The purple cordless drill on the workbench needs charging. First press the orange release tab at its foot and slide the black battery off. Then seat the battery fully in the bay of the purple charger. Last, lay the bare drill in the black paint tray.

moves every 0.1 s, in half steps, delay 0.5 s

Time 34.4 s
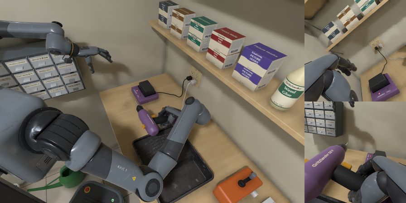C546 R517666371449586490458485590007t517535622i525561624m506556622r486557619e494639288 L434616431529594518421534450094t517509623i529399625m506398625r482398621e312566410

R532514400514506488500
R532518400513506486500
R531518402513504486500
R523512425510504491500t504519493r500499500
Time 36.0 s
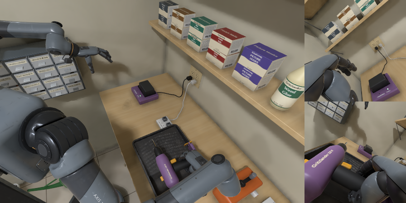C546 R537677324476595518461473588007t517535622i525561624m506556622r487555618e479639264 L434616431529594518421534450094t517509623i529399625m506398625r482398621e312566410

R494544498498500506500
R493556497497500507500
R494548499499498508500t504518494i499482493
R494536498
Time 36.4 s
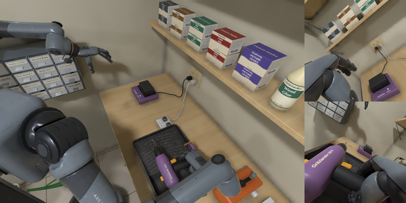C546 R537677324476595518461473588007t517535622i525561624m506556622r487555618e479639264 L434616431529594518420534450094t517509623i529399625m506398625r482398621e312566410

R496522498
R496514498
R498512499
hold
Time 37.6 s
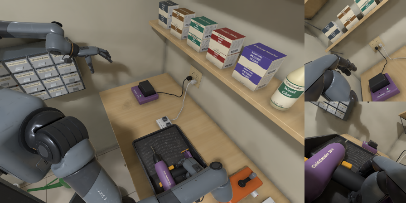C546 R536694324471594517462472588010t517532622i525561624m506558622r486558620e480642269 L434616431529594518421534450094t517509623i529399625m506398625r482398621e312566410

hold
hold
Rt501504499i500496499
Rt500499500i500499500
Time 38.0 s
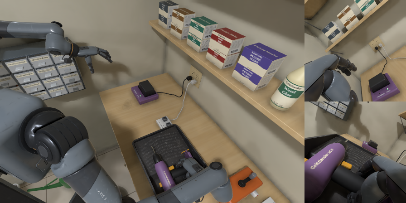C546 R536694324471594517462472588011t517532623i525560623m506559623r486558621e480642269 L433616431529594518421534450094t517509623i529399625m506398625r482398621e312566410

Ri500501500m500501500r500501500
Rt500499500i500502500m500502500r500502500
Rt500499500i500502500m500503500r500503500
Rt500499500i500502500m500504500r500504500
Rt500491500i501510500m500512501r499509500
Rt501485500i501514500m500515501r499515500
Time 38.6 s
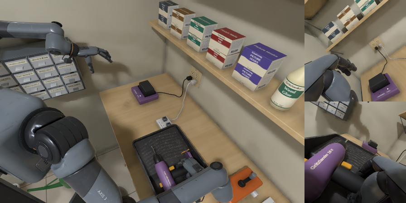C546 R536694324471594517462472588014t516529623i525561624m506559623r486558621e480642269 L433616431529594518421534450094t517509623i529399625m506398625r482398621e312566410

Rm500512501r499513500
Rt500495501i501506501m500507501r499509500
hold
Rt500502500
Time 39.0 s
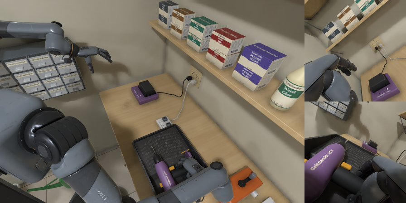C546 R536693324471594517462473588023t516526623i525566624m506565623r486564621e480642269 L433616431529594518421534450094t517509623i529399625m506398625r482398621e312566410

R503488499t500498500i500503500m500504500r500504500
R509466495
R514444493t500496500i500504500m500504500r500504500
R514432493t500496500i500504500m500504500r500504500
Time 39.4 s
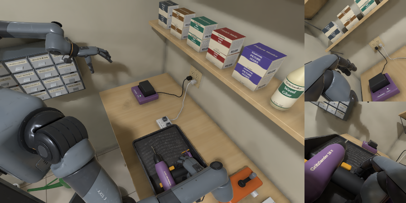C546 R536693324471594517462473588047t517514624i526578625m506577624r485577621e480642269 L433616431529594518421534450094t517509623i529399625m506398625r482398621e312566410

R512424492e513462469
R506414496e515458465
R503406497e513462471
R503402499500502500500e515452470
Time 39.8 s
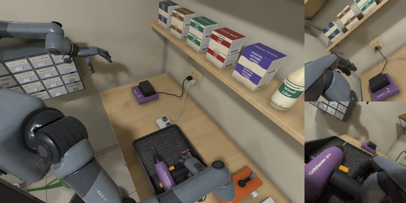C546 R538687323471594517462473588052t517513624i527581625m506581624r484581621e481641268 L433616431529594518421534450094t517509623i529399625m506398625r482398621e312566410

R503424499e513458475
R500464500e507478488
R500494500
hold
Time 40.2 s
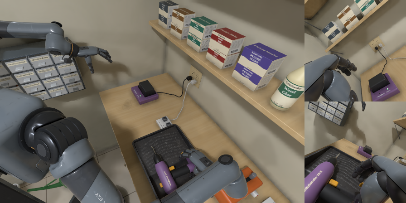C546 R540669322472594516462473588058t517510624i527584625m506584624r484584621e484633262 L433616431529594518421534450094t517509623i529399625m506398625r482398621e312566410

hold
hold
hold
R500502500
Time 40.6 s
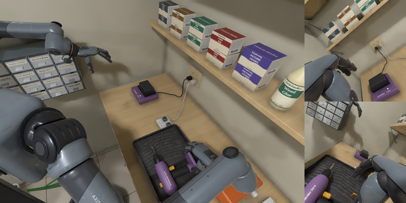C546 R540659322472595516462474589058t517510624i527584625m506584624r484584621e486627258 L433616431529594518421534450094t517509623i529399625m506398625r482398621e312566410

hold
hold
hold
hold
hold
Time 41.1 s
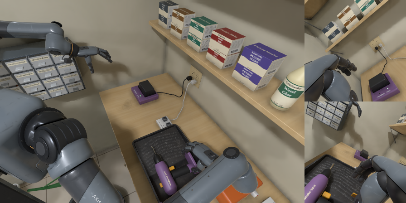C546 R540659322472594516462473589058t517510624i527584625m506584624r484584621e486627258 L433616431529594518421534450094t517509623i529399625m506398625r482398621e312566410

hold
hold
hold
hold
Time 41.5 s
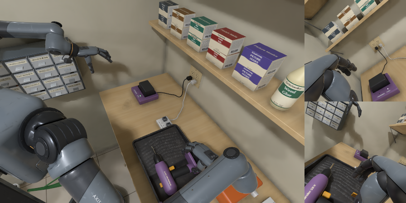C546 R540660322472594517462473589058t517510624i527584625m506584624r484584621e486627258 L433616431529594518421534450094t517509623i529399625m506398625r482398621e312566410

hold
hold
hold
hold
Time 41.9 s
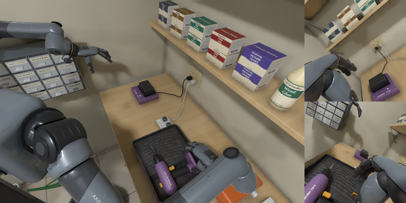C546 R540660322472594517462473589058t517510624i527584625m506584624r484584621e486627258 L433616431529594518421534450094t517509623i529399625m506398625r482398621e312566410

hold
hold
hold
hold
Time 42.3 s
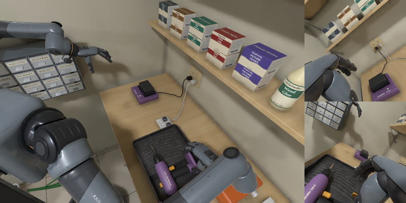C546 R540660322472594517462473589058t517510624i527584625m506584624r484584621e486627258 L433616431529594518421534450094t517509623i529399625m506398625r482398621e312566410

done
